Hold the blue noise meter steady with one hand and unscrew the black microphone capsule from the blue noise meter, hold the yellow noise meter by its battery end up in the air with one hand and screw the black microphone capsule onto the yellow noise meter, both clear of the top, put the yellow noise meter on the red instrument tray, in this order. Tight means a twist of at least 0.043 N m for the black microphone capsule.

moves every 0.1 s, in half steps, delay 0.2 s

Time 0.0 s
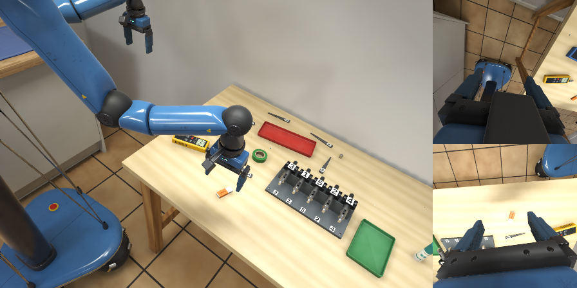C546 R524669374500600500414500551094e447623391 L436650522500600500586500449094e366608486

hold
B501501498
B502502494
B504504487
B507507481
B510510474
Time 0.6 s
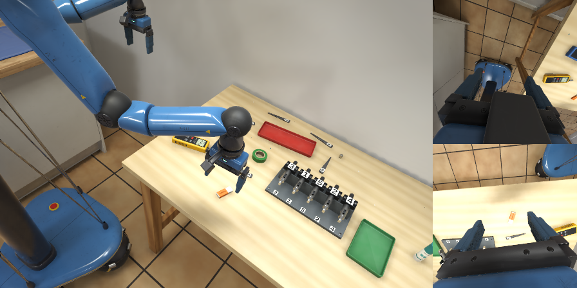C546 R523669373500600500415500552094e447623391 L437650521500600500585500448094e367608487

B512511468
B514513462
B516515457
R500500500 L500500500 B518517451
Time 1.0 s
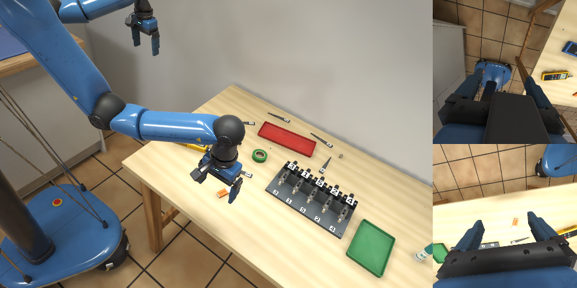C546 R518668363500600500419500559094e443623388 L445650519500600500581500441094e371608490

B520518446
B522520441
B524521437
B526522433
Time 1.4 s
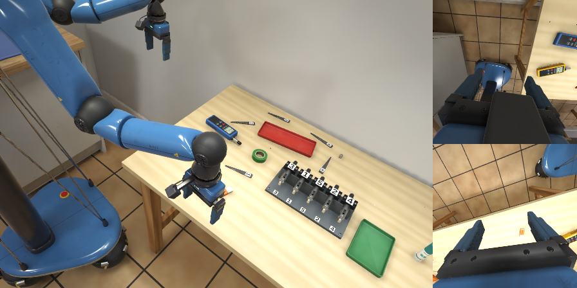C546 R506669348500600500430500571094e437623384 L458650512500600500571500429094e380608495

B527524429
B528525425
B529525423
B531526420
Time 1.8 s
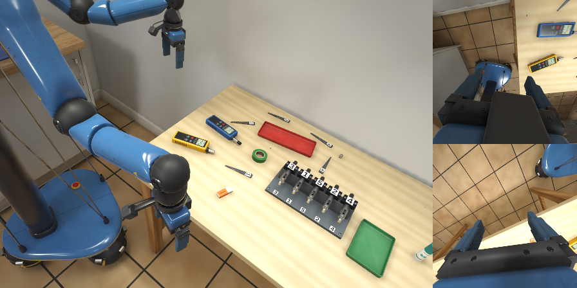C546 R487669330500600500446500584094e427623380 L475650501500600500554500416094e394608500

B531527418
B532527417
B532527417
B532528416
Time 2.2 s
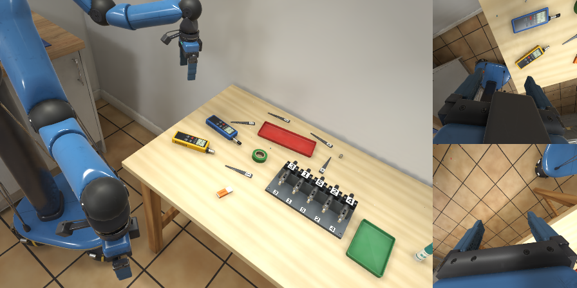C546 R460668314500600500468500595094e415623377 L490650483500600500532500405094e412608502

B532528416
B532527417
B531527418
B530526420
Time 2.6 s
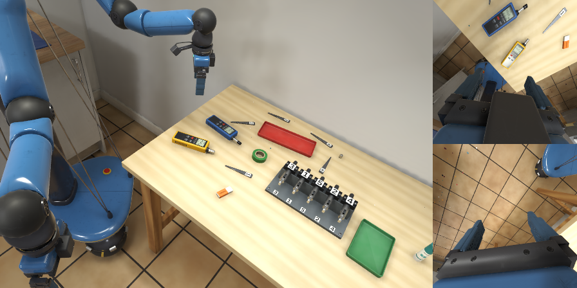C546 R429668306500600500494500600094e401623378 L501650461500600500506500400094e431608500

B530526421
B529525424
B528524427
B526523431
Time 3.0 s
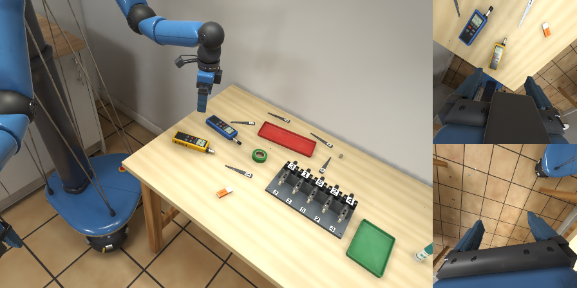C546 R398668305500600500518500598094e389623382 L506650439500600500482500402094e447608493

B524522435
B522520440
B521519444
B519517449
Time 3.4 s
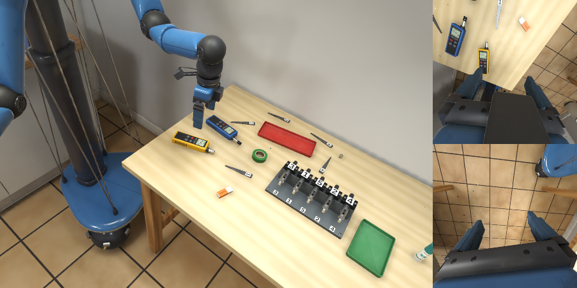C546 R373668311500600500538500592094e379623389 L506650419500600500462500407094e460608484

B517516454
B515514460
B513512466
B510509472
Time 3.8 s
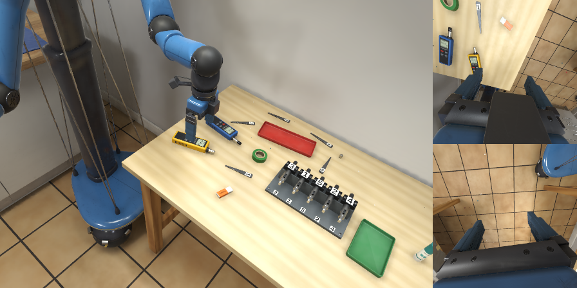C546 R355669318500600500552500586094e373623394 L503650405500600500448500414094e468608476

B508508478
B505506484
B503503491
hold
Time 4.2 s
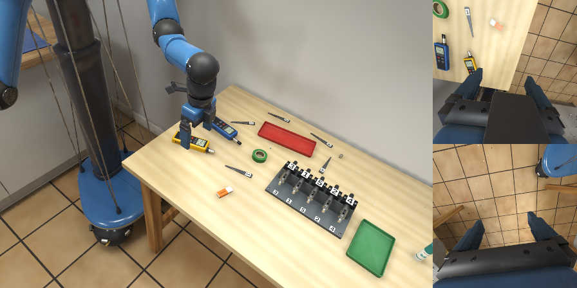C546 R347669322500600500558500581094e370623398 L501650397500600500442500419094e472608470

hold
R513500498501504497460 L500502507500500500486
R534500496501512494460 L504508517497500499500
R567500496503522491460 L509518538494502499500
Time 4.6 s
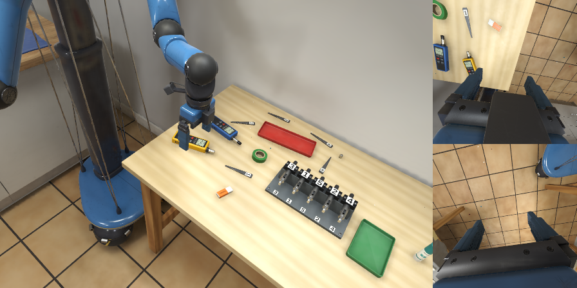C546 R346669323500600500559500580094e370623398 L501650397500600500441500419094e473608469

R596498495504530485500 L512530560492504498500
R612498494508536483460 L516538576491504497500
R615498495509538482460 L519542586489504495500
R613498503512538482500 L519544589489504495500
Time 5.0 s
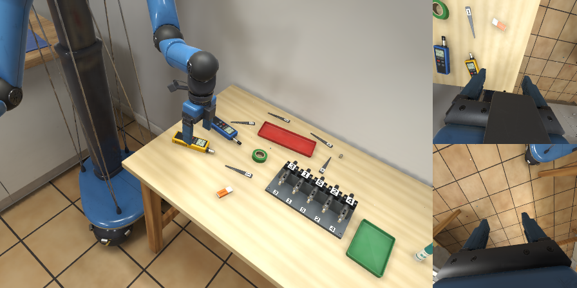C546 R362669322509600502573492568063e373624398 L503655406501600495439497421080e472616478

R612498511515538483500 L517544590489504495500
R613498513518536483500 L517542590491504494500
R612498516519536485500 L519544589492504491500
R612498523523538487500 L519544589492502491500
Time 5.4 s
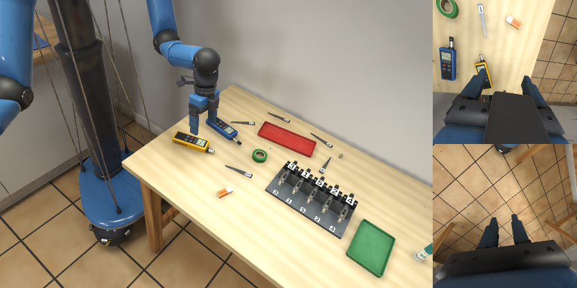C546 R385668322521598506586478546030e380624397 L507663423504599487437493423080e467629498

R609500530527538489500 L519544589492502491500
R608498535529536490500 L520544590492502488500
R608496538530536491500 L520544590492502488500
R605496545532536493500 L520542590492502488500
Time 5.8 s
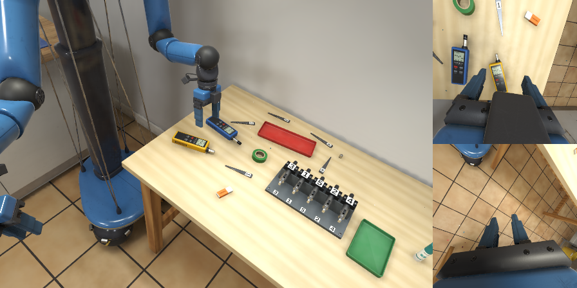C546 R412668327534593516593464512030e387624397 L512674445511597479434491425080e460636517

R601498550535536495500 L519542589494502487500
R599498554538536499500 L520542590495500486500
R597496558539534500500 L520542590497500485500
R596496563541534504500 L519546589497500485500
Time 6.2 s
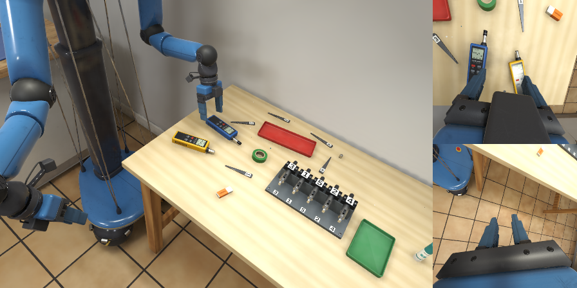C546 R435668337544585528589462477030e393625399 L516683465519594473433493427080e448638533

R591498566543532507500 L518548580497500485500
R588498573547532509500 L514552560499500488500
R583496577547530512500 L509552538500500493500
R580496579549528515500 L505540518
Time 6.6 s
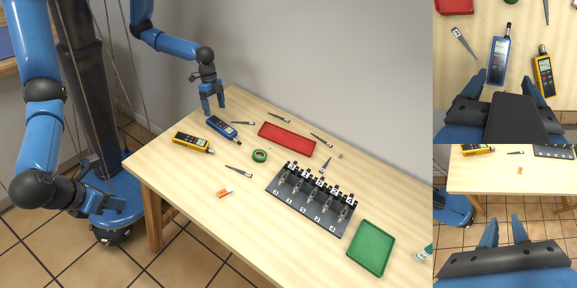C546 R456667351549576542581478445030e400625402 L520694483529591471432498427080e436637541

R578496583551528519500 L502524506
R573496586552526523500
R568496589551526526500 L500502500
R563494593552524530500
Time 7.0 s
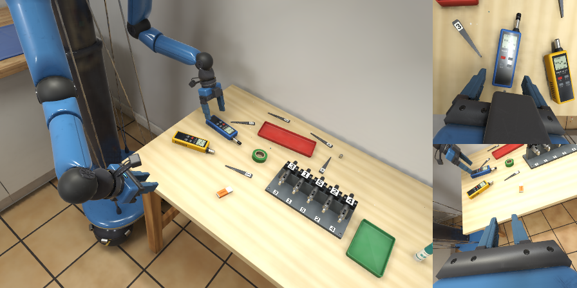C546 R474667369551564558567513427030e406626405 L521701487531591471432500427080e433636541

R558494596554520533500
R554494598555518538500
R551496601555518542500
R543496603554514548500
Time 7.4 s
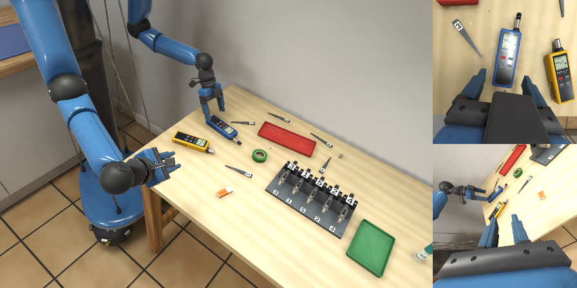C546 R488666390548549573547556431030e411626410 L521701487531591471432500427080e433636541

R539494604555512552500
R535494605553510553500
R527494597550506553500
R519496571537504540500
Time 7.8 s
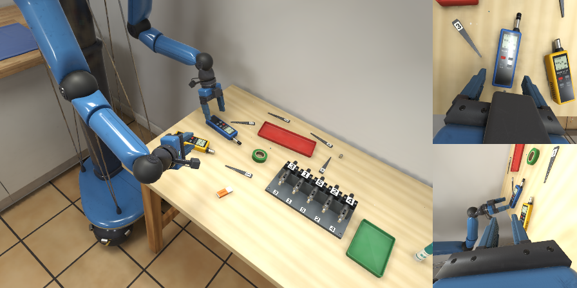C546 R498665413541532585513591459030e416627415 L521701487531591471432500427080e433636541

R511496541521502524500
R504498517510500510500
R501500504
hold
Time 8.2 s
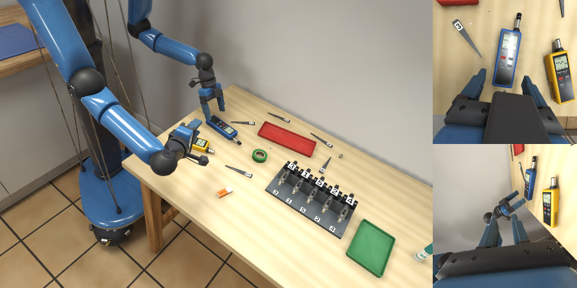C546 R502664426536521591487598482030e420626419 L521701487531591471432500427080e433636541

hold
L500504500
L500512500
L500524500
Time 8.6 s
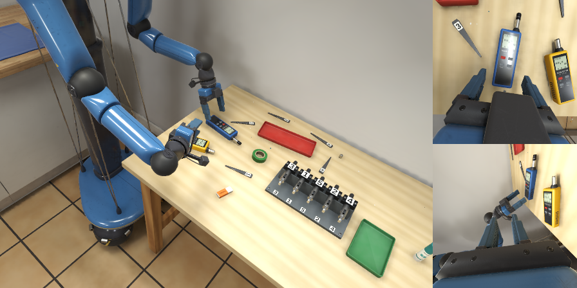C546 R502664427536521591487598483030e420626419 L521701487531591471432500427080e433636541

L498534501
L498538501
L498538501
L500528500
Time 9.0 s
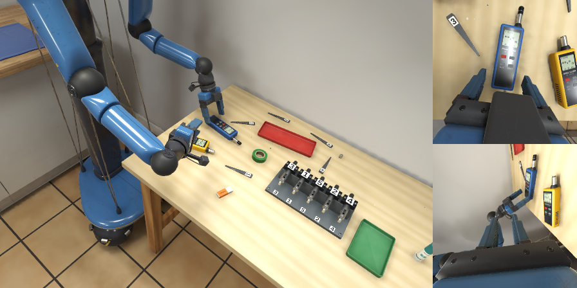C546 R502664427536521591487598483030e420626419 L521707487531591471432500427080e434636540

L500516500
hold
hold
L500500500
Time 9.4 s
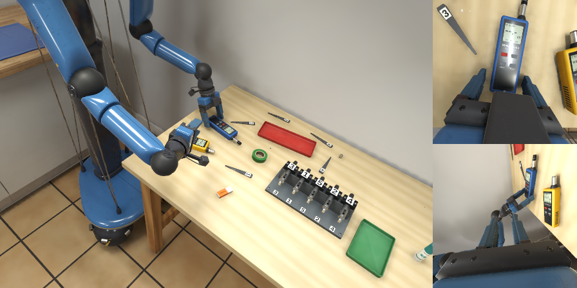C546 R502664427536521591487598483030e420626419 L521713487531591471432500427080e435637540

hold
L500500500500500500460
L500498500500500500460
L500498500500500500460
L498500501
L498500501500500500460
L500500500500500500460
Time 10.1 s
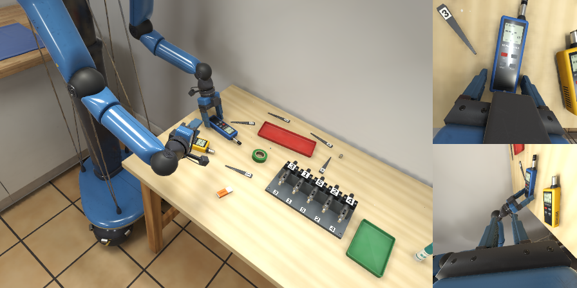C546 R502664427536521591487598483030e420626419 L521713487531591471432500427068e435637540

L500500500500500500490
L500500500500500500490
L500498500500500500490
L500494500
L500486500
L500462500
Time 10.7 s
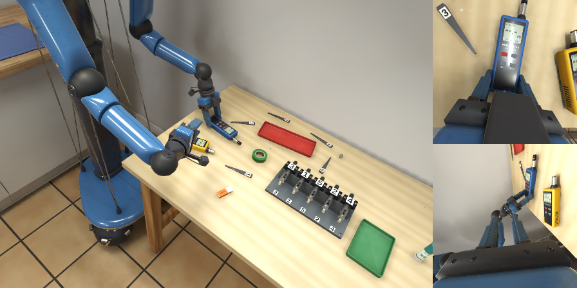C546 R502664427536521591487598483030e420626419 L521713487531591471432500427055e435637540

L500436500
L501418497499508498500
L501414494499518498500
L505426489499538498500
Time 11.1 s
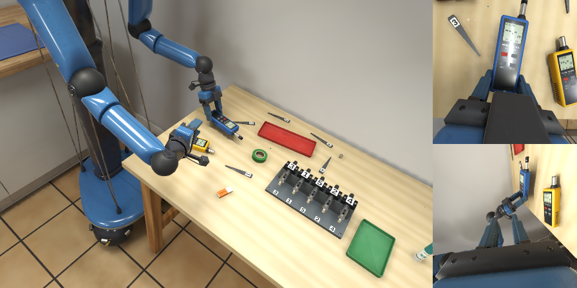C546 R502664427536521591487598483030e420626419 L521703487530591471431500427055e434636540

L510442483497558495500
L513454479492570491500
L511460478489574488500
L510460479486574483500
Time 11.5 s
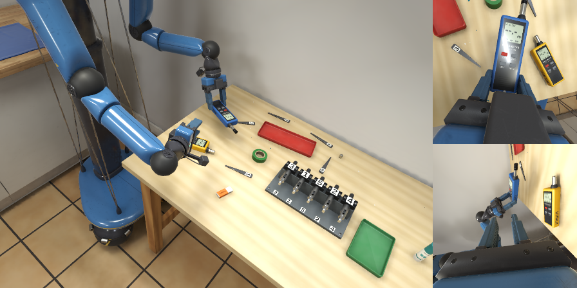C546 R502664427536521591487598483030e420626419 L522688484521590461411501455055e435637538

L511462481483572478500
R500500507 L509464482482566473500
R506502515 L507468486482556473500
R511504527 L506478491486536483500
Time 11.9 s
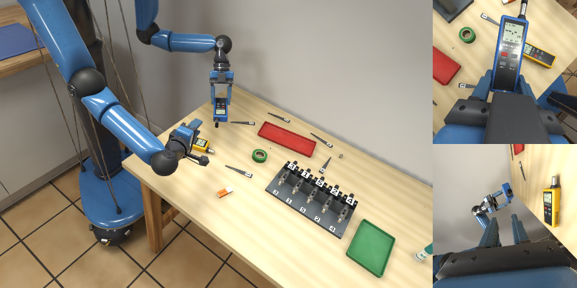C546 R502664427536521591487598483030e420626419 L525680480506582444401512508055e443638534

R512508535 L504490495492518491500
R510508532 L501496497497508495500
R508504526
R506500515
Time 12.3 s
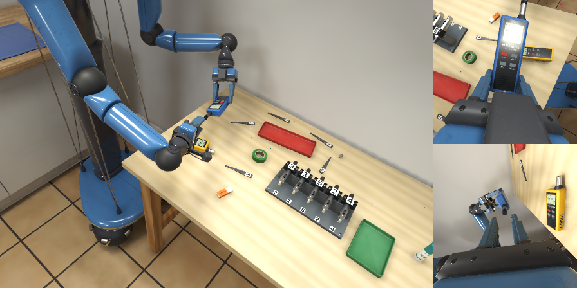C546 R504665433535521591487598483030e421627421 L526676478500577436408525530055e448638533

R502500506 L498498501
R501500502 L498498501498500501500
hold
hold
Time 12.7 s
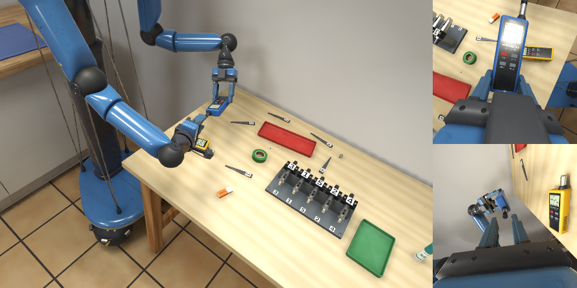C546 R505666436536521591487598483030e421627423 L525676478500577436408526530055e448638533

hold
R502502511500500500492 L500498500
R505504521
R506506527
R509506530
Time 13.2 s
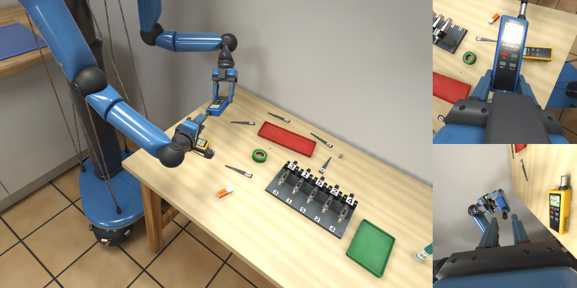C546 R506666436536521591487598483030e421627423 L526676478500577436408525530055e448638533

R508504526
R506502515
R503502508
hold
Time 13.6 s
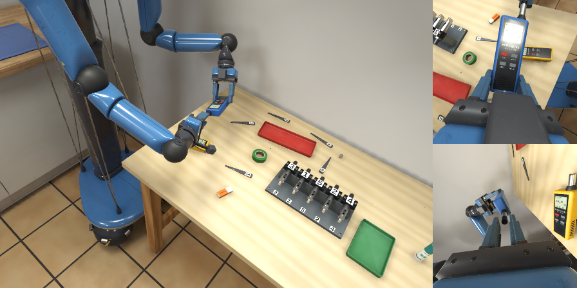C546 R508667442536521591487598483022e421628425 L526676478500577436408525530055e448638533

hold
R499498498499500498485
hold
R498500501500500500500
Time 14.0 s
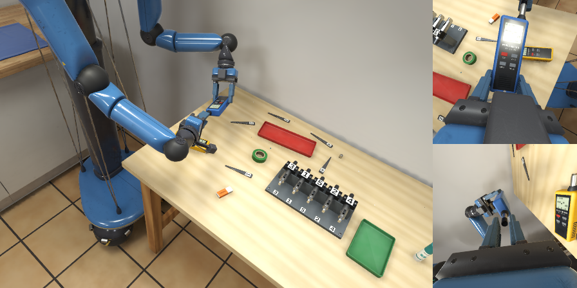C546 R508668443536521591487598483022e421628426 L526676478500577436408525530055e448638533

hold
hold
hold
hold
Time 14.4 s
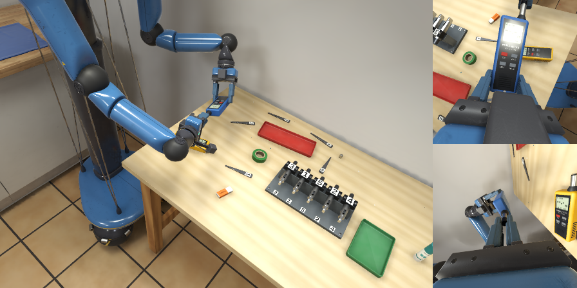C546 R508668443536521591488598482012e421628426 L526676478500577436408525530055e448638533

hold
R500498500484490458500
R500498500469480415500
R500500500463478399500
R500500500462478398500
R500498500462478400500
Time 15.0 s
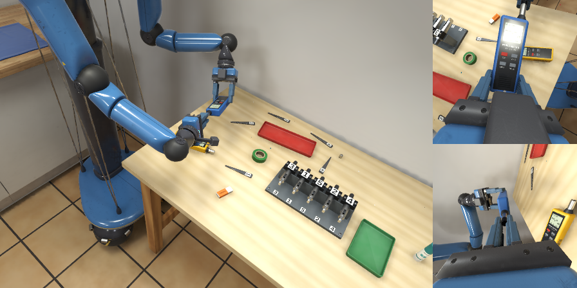C546 R508668443535521591529590468012e421628426 L526676478500577436408526530055e448638533

R500498500462476400500
R498500501462476398500
R498498501462476398500
R498498501463478399500
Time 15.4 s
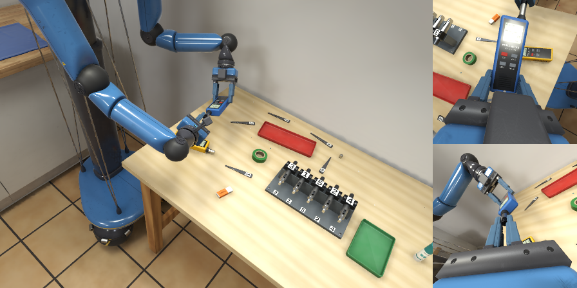C546 R508668443535521591585533459012e421628426 L526676478500577436408525530055e448638533

R498498501463476399500
R498500501462476398500
R500498500463476399500
R498498501462476400500
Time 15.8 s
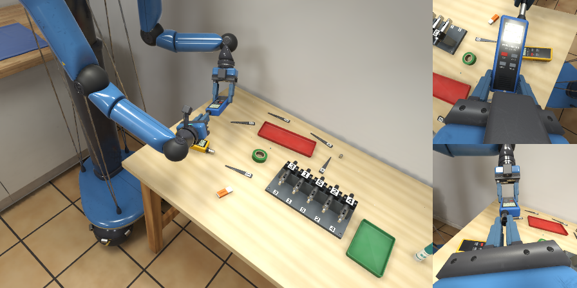C546 R508668443536521591585453478012e421628426 L525676478499576436408525531055e448638533

R498498501462476400500
R498500501463476399500
R498500501462476398500
R498500501463478399500
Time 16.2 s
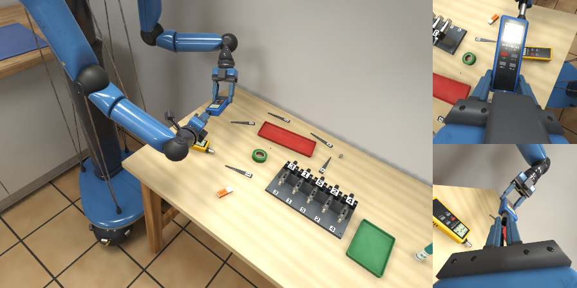C546 R508668443535521591529405511012e421628426 L525676478499577436408525531055e448638533

R498500501462478400500
R498500501460476399500
R498500501460476399500
R499498498463476399500
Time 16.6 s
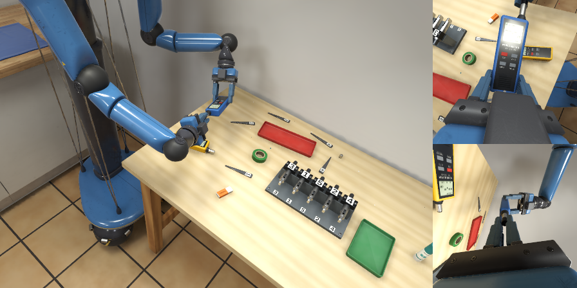C546 R508668443536521591453420537012e421628426 L525676478500577436409525531055e448638533

R499498498463476399500
R499498498462478400500
R496500498462478400500
R498500497462476398500
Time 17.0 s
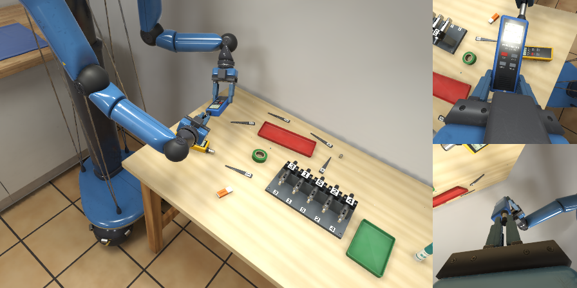C546 R508667443535521591411478540012e422628426 L526676478500577436408526531055e448638533

R498498497462476398500
R498498497462478400500
R497498495465480405500
R499498496478486440500
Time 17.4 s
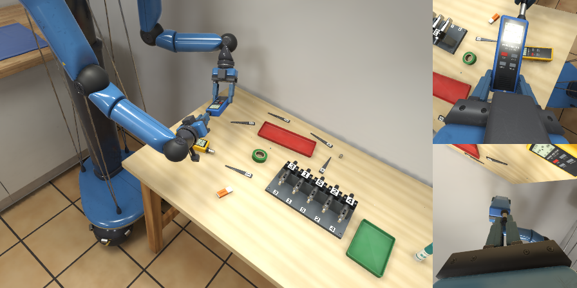C546 R508667443535521591424564515012e421628426 L525676477500577436408526531055e448638533

R499498496
hold
hold
R499500498500500500510
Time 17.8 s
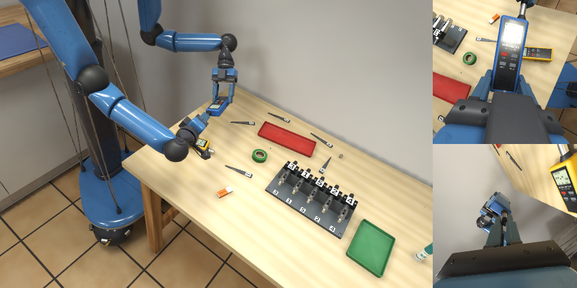C546 R508667443535521591451587499012e421628425 L525676477500577436408526530055e448638533

R500500500501500502508
R501500502502502506500
R499498503505504514500
R499498503517510546500
R500500500532518582500
R500500500537522598500
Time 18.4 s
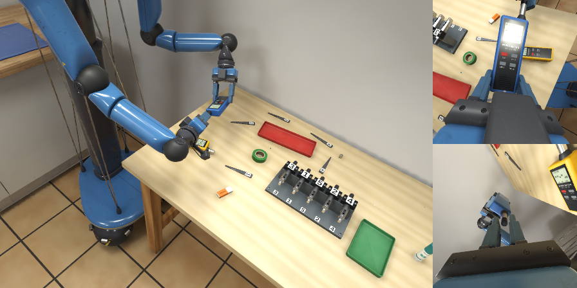C546 R508668443536521591447585501022e421628426 L526676478500577436408525530055e448638533

R500500500538522600500
R500498500537522601500
R500498500537522601500
R498500501538524600500
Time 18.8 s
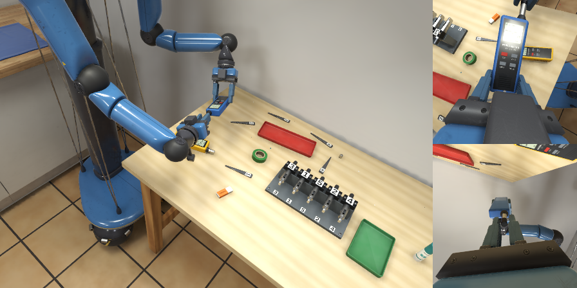C546 R508668443535521591411539525020e422628426 L526676478500577436408525530055e448638533

R498500501538524600500
R500498500537522601500
R500498500537522601500
R500500500538522600500
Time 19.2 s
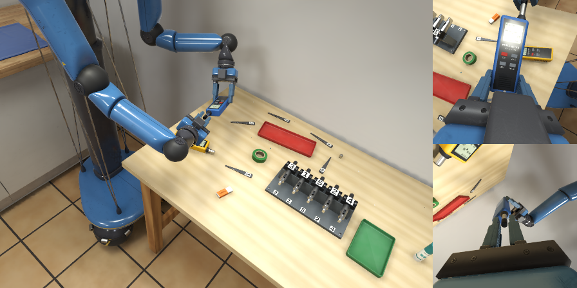C546 R508668443536521591423451541020e421628426 L526676478500577436408525530055e448638533

R498500501538524600500
R500498500538524600500
R497500499538522600500
R499498498538522600500
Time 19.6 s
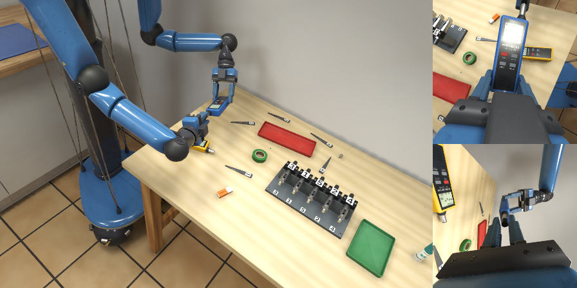C546 R508668443536521591488404527020e421628426 L526676478500577436408525530055e448638533

R500500500537522601500
R500500500538522600500
R498500501538524600500
R498500501537524601500
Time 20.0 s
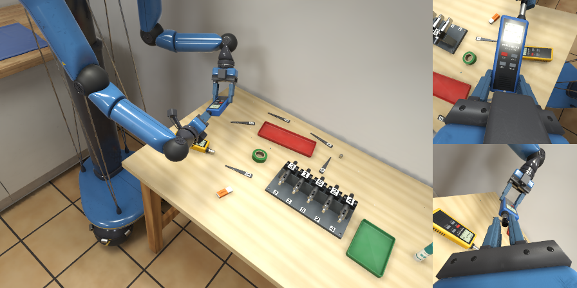C546 R508668443535521591560420495020e421628426 L526676478500577436408525530055e448638533

R498498501537522601500
R500498500538522600500
R500500500540524601500
R500500500538524600500
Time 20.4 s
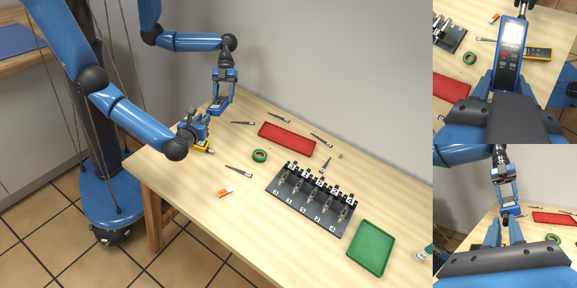C546 R508668443535521591594488467020e421628426 L526676478500577436408525530055e448638533

R500500500538522600500
R500498500538522600500
R498498501537522601487
R498500501536522599500
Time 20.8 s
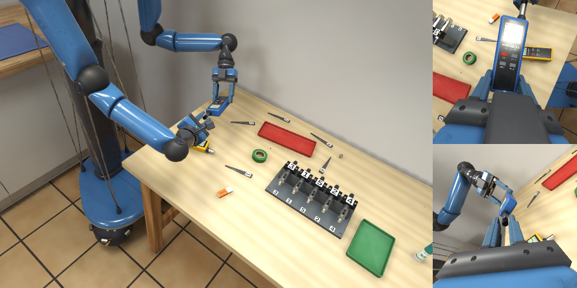C546 R508668443535521591572556459020e422628426 L526676478500577436408525530055e448638533

R498500501534522590500
R500500500522514558500
R500498500506504515500
R500498500484492462500
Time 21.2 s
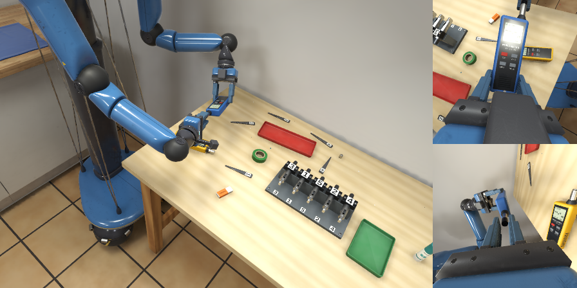C546 R508668443536521591498598479020e421628426 L526676478500577436408525530055e448638533

R498500501471482421500
R500500500463476402500
R500498500460476399500
R498498501463476399500
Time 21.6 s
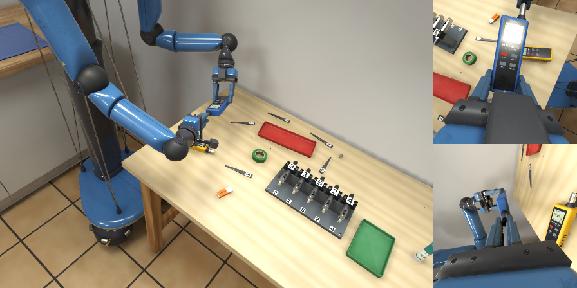C546 R508668443536521591519594471012e421628426 L526676478500577436408525531055e448638533

R498500501463476399500
R500500500462478398500
R498498501463478399500
R498498501462476400500
